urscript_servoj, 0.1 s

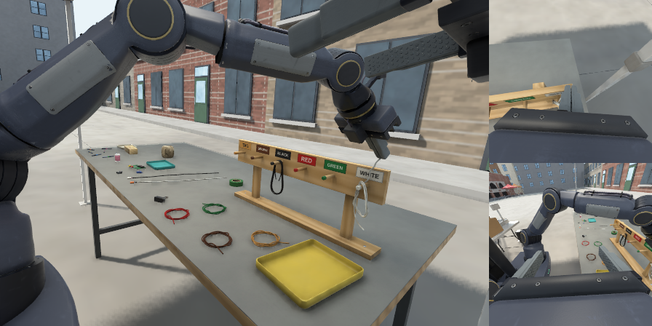R joints 56 14 50 93 44 93 76, 389 -164 1199, -11 97 -24, 99 11 -1, 110. L joints -32 59 -18 46 -19 40 22, 754 -23 1065, 71 -10 -70, -14 -99 0, 0. Torso joints 488. Camera 186 -308 1152, 56 80 -22, 82 -57 5
servoj([0.9695, 0.2488, 0.8642, 1.6265, 0.7610, 1.6230, 1.3332]) # right
rq_move(0) # right
servoj([-0.5575, 1.0260, -0.3107, 0.8098, -0.3377, 0.6895, 0.3926]) # left
rq_move(254) # left
set_torso([0.488])

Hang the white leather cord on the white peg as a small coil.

servoj([-0.5852, 1.0369, -0.3347, 0.8672, -0.3487, 0.6376, 0.4394]) # left
rq_move(249) # left
